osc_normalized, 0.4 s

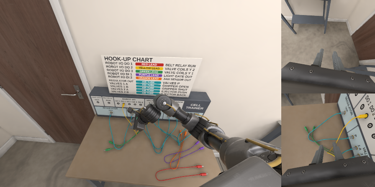R 537 -134 1025, 43 36 -83, 86 -45 25, 30. L 119 643 1042, 47 50 -73, 73 -68 0, 30. Base. Head -21 40. Camera 129 -31 1627, 71 -28 -64, -36 -93 0

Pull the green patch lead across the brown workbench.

[-0.081, 0.161, -0.272, -0.127, 0.343, 0.415, 0.46, 0.000, 0.000, 0.000, 0.000, 0.000, 0.000, 0.46, 0.000, 0.000, 0.000, 0.000, 0.000]
